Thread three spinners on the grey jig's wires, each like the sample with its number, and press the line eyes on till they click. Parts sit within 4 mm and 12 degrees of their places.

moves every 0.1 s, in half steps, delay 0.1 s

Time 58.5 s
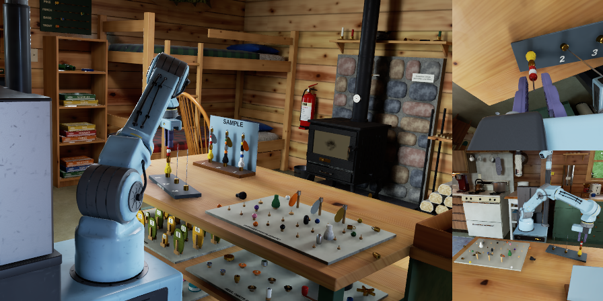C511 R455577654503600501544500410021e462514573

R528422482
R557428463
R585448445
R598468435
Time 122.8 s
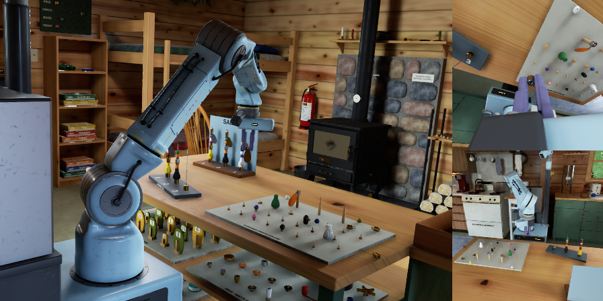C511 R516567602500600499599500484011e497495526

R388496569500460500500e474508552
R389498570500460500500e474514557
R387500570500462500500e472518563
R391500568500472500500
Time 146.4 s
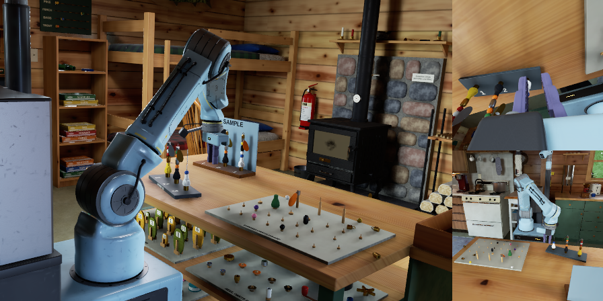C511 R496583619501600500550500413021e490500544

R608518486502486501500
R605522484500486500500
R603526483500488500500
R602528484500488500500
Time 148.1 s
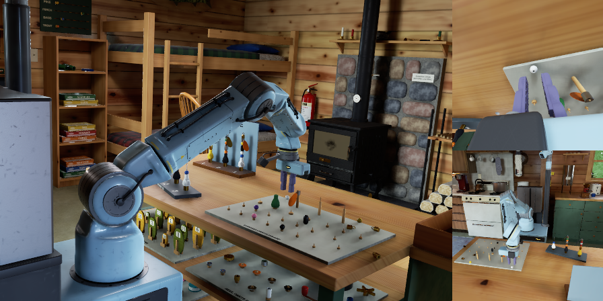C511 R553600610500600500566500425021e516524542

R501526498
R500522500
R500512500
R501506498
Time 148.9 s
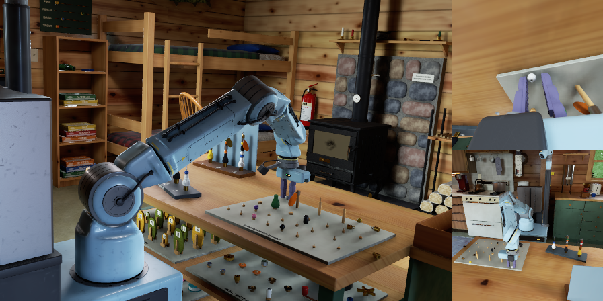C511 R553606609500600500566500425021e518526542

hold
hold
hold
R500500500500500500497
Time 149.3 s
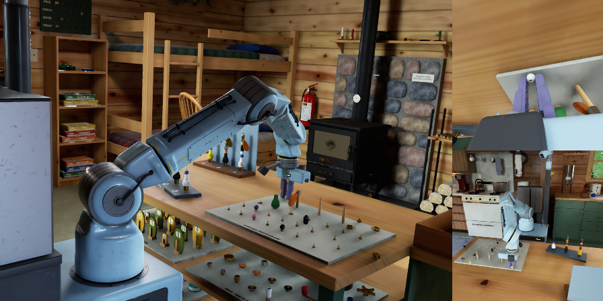C511 R553606609500600500567500426012e518526542

hold
hold
R498482499
R493462500500502500500
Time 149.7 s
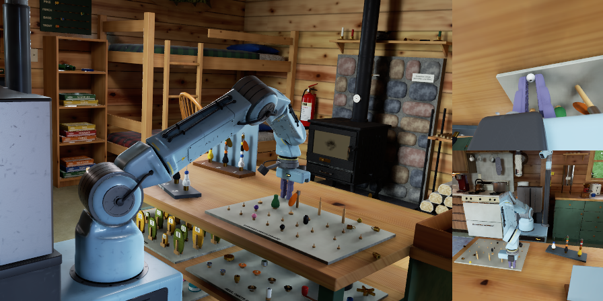C511 R553606609500600500567500426012e518526542

R465440504500504500500
R435430506500506500500e464442486
R411426505500510500500e455434485
R399432507500512500500e446432487
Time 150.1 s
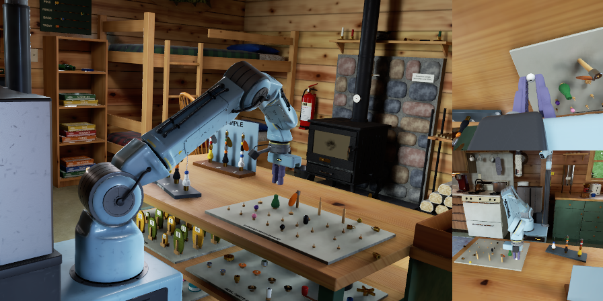C511 R543592610500600500564500423012e512517540

R390440509500514500500e442436491
R389446507500514500500e440444493
R386450508500514500500e439448495
R386454508500514500500e441454496
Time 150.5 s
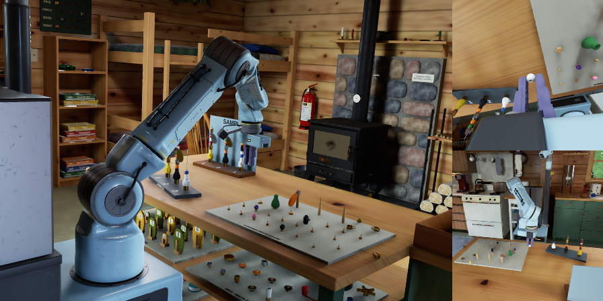C511 R519579611500600500556500417012e500503537

R382458510500514500500
R383464509500512500500
R383470509499512502500
R396476507499510502500
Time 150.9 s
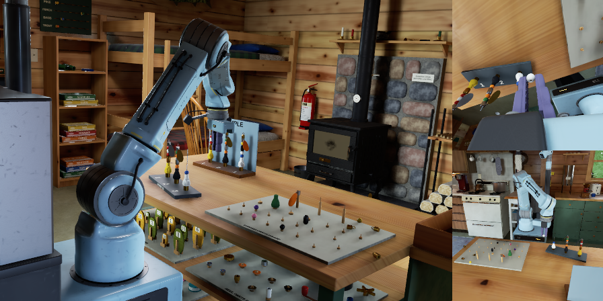C511 R494571613501600501547500412012e486494537

R413484506
R429492504
R453498503
R472500503500500500500
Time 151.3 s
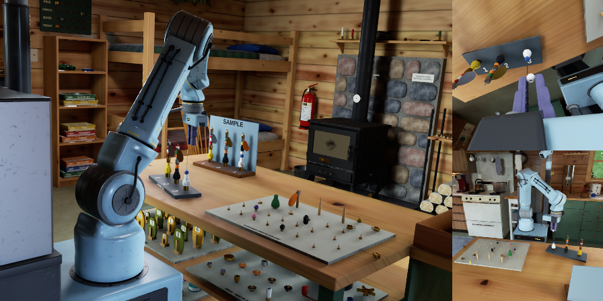C511 R476568614500600500544500410012e477490538

R487500501
hold
R500500500
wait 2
R500506500
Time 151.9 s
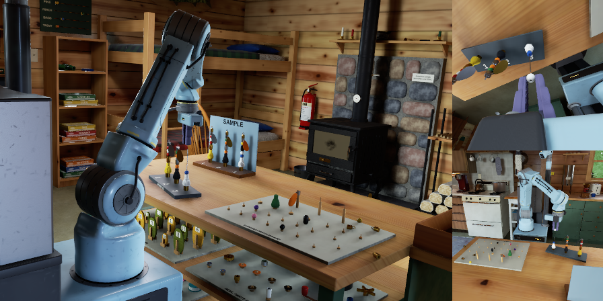C511 R473568615500600500544500410012e476489538

R500510500
R500510500
R500508500
R500510500
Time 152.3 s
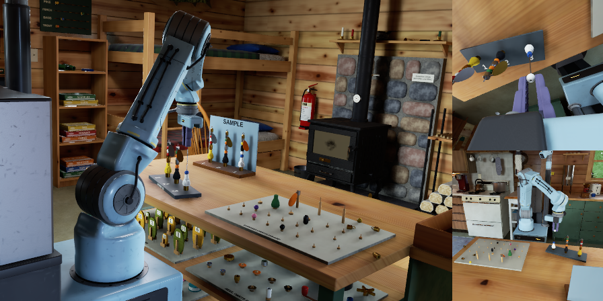C511 R473570615500600500544500410012e476490539

R500514500
R500526500e512510508
R500540500e516514512
R500554500e515516517
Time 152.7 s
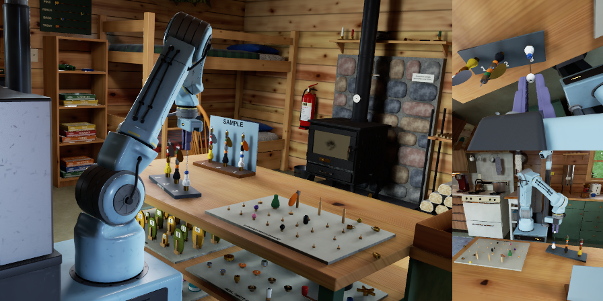C511 R473573615500600500544500410012e477491540

R500558500
R500548500
R500530500
R500516500
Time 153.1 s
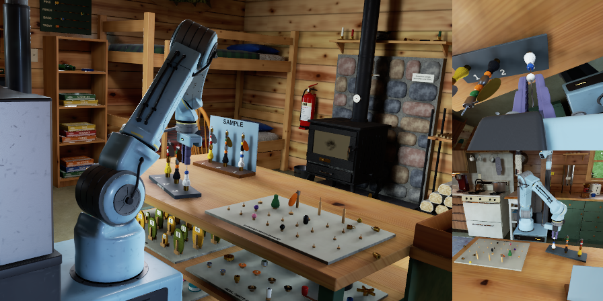C511 R473584615500600500544500410012e480495544

hold
hold
hold
R500498500500500500509
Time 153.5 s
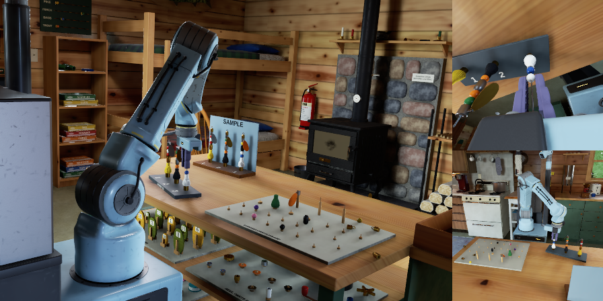C511 R473587615500600500544500410012e480495545

hold
hold
hold
R507496504
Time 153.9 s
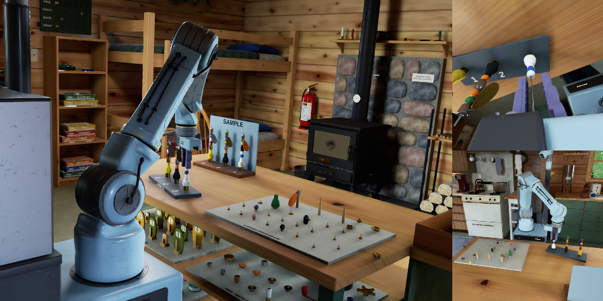C511 R473586615500600500544500410021e480495544

R518490513
R541484510
R569482496
R593484474
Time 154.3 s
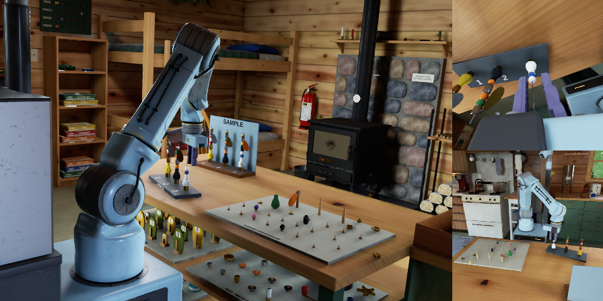C511 R479584616500600500544500410021e482496544

R608490450e541494450
R611498430e542492441
R609504422e538490441
R603508421e534492443
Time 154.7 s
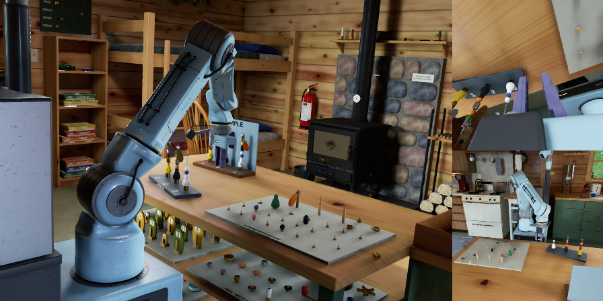C511 R502582605500600500544500410021e490495535

R602512418e534498443
R601514415
R597514415
R598518413
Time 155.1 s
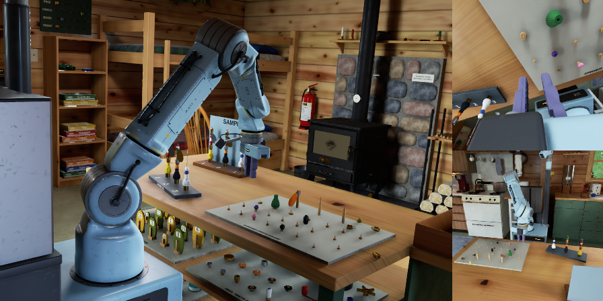C511 R525585586500600500544500410021e497494522

R595522414
R595524414499500502500e541518450
R591526416e543524451
R579530427e537524460
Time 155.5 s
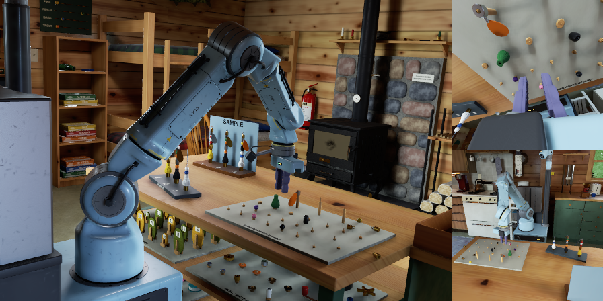C511 R545589568500600500544500410021e504496512

R564530441e531522470
R547526459
R529520476
R515514488
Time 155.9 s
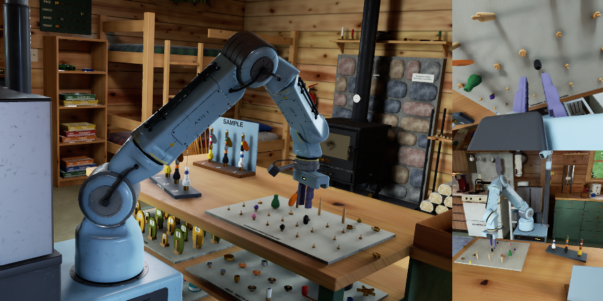C511 R558596556499600500544500410021e512501505

hold
hold
hold
R499506497
R498516496
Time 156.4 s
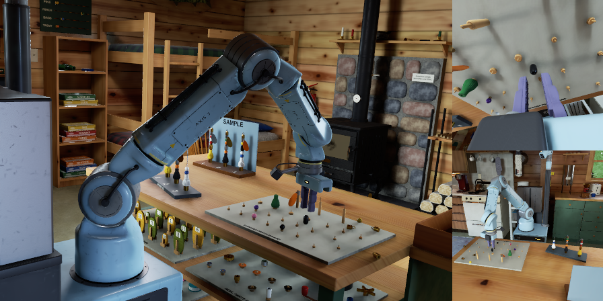C511 R559597555500600500544500410021e513502504

R498530496
R498540499
R499532497
R501516498
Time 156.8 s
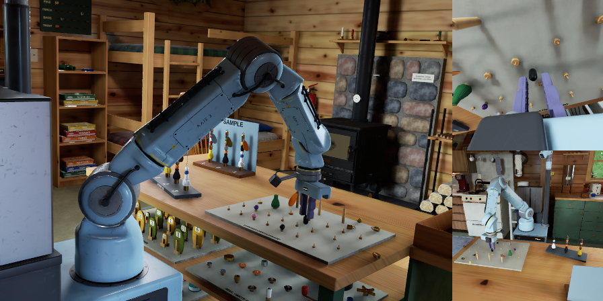C511 R559603554500600500544500410021e515504505

hold
hold
R500500500500500500490
hold
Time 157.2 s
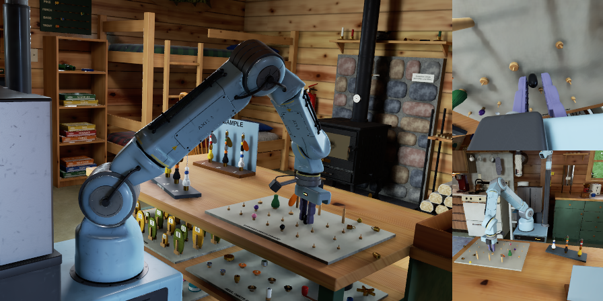C511 R559605554500600500544500410021e516505505

R501500498
hold
R500500500500500500496
hold
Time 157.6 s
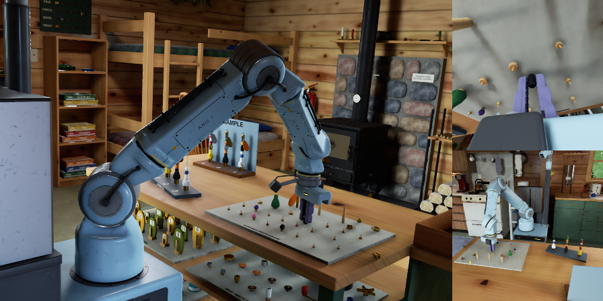C511 R559605554500600500544500410013e516505505

hold
hold
R500484500
R492468505
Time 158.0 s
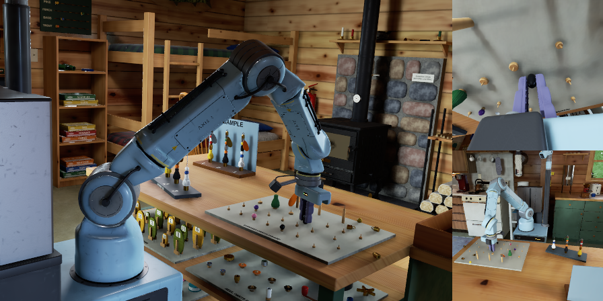C511 R559605554500600500544500410013e516505505

R471450520
R447440539
R428438554e452460517
R415444560e450462518
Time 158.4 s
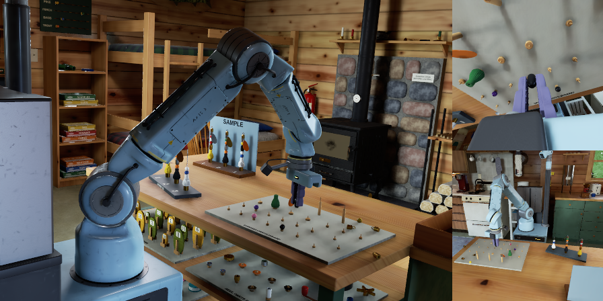C511 R551593560500600500544500410013e509499506

R411452562
R409456565
R407458569
R405460568
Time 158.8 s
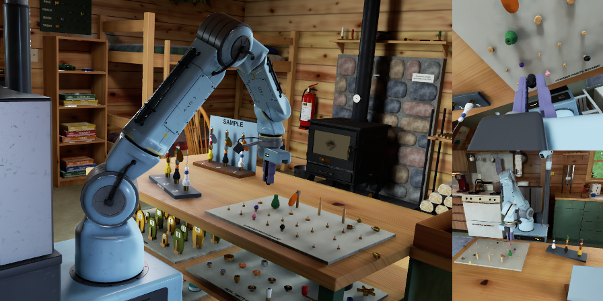C511 R531583574500600500544500410013e498492512

R409462565e461484528
R408464567e466490528
R407468569e466492535
R404470569e468494539
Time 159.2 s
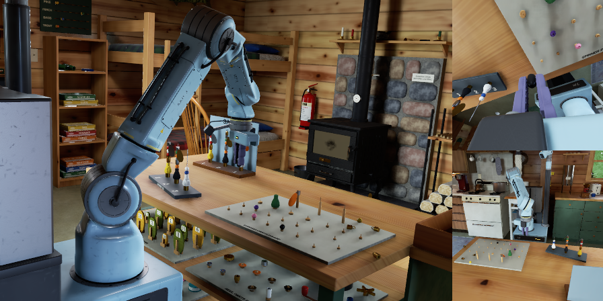C511 R511575589500600500544500410013e489488518

R405472568e472498541
R407476569e472504544
R409480568e476508546
R416484561e479510544
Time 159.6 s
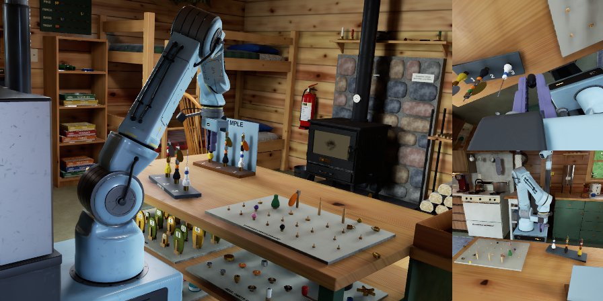C511 R490569604500600500544500410013e482487528

R430488550e483510539
R445494538e487510532
R464498527
R478500517
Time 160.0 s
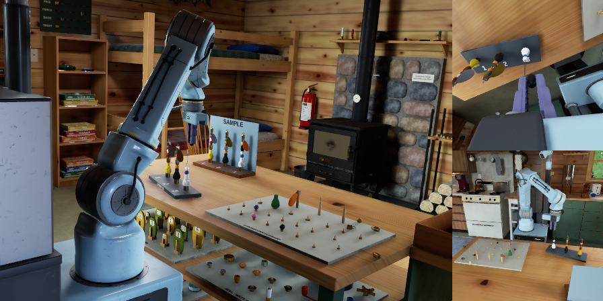C511 R476567614499600500544500410013e478490536

R491500506
hold
hold
hold
R500506500
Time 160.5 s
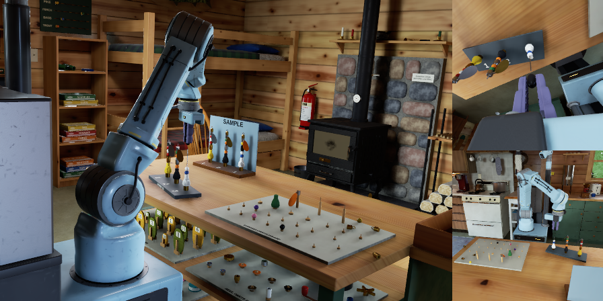C511 R474567615499600500544500410013e478490538

R500512500
R502512501
R502510501
R500510500
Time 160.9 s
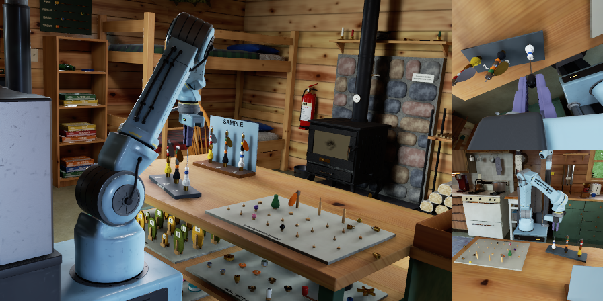C511 R474569615499600500544500410013e478491539

R500512500
R500524500
R500536500
R500548500
